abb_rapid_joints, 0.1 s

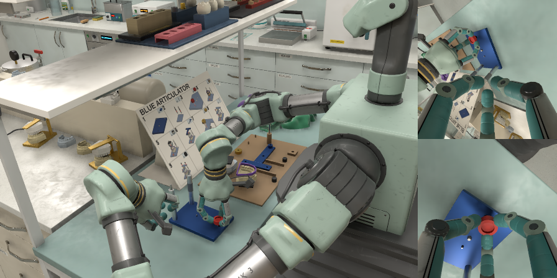R joints 73 6 -87 104 -145 116 143, 390 58 41, -1 0 -100, -8 100 0, 21, tips 0 -18 145, 16 9 145, -17 9 146. L joints 36 52 -13 117 -119 115 108, 425 233 185, 10 -66 -74, -11 74 -67, 12, tips 0 14 147, 12 -7 146, -12 -7 147. Torso joints 447. Base. Camera -81 758 763, 50 -72 -48, -84 -54 -6
T_ROB_R: MoveAbsJ [72.7,5.8,-87.3,103.7,-145.3,116.3,143.3], vmax, fine, tool0;
T_ROB_R: g_MoveTo 21.4;
T_ROB_R: Set_thumb [0.0,-18.5,145.3];
T_ROB_R: Set_index [16.3,9.1,145.4];
T_ROB_R: Set_middle [-16.7,9.1,146.0];
T_ROB_L: MoveAbsJ [35.8,52.2,-13.0,117.0,-118.9,115.1,107.8], vmax, fine, tool0;
T_ROB_L: g_MoveTo 11.7;
T_ROB_L: Set_thumb [0.0,14.3,146.7];
T_ROB_L: Set_index [12.1,-6.8,146.5];
T_ROB_L: Set_middle [-11.7,-6.5,146.6];
Set_torso [446.8];
Set_base [0.0,0.0,0.0];

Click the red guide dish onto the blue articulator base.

T_ROB_R: MoveAbsJ [72.2,6.4,-87.0,104.2,-145.6,115.6,143.3], vmax, fine, tool0;
T_ROB_R: g_MoveTo 6.8;
T_ROB_R: Set_thumb [0.0,-10.1,141.4];
T_ROB_R: Set_index [3.8,3.2,139.6];
T_ROB_R: Set_middle [-3.3,1.6,139.1];
T_ROB_L: g_MoveTo 11.9;
T_ROB_L: Set_thumb [0.0,15.1,146.6];
T_ROB_L: Set_index [12.1,-6.6,146.9];
T_ROB_L: Set_middle [-12.1,-6.5,146.9];
Set_base [-0.1,-0.1,0.0];
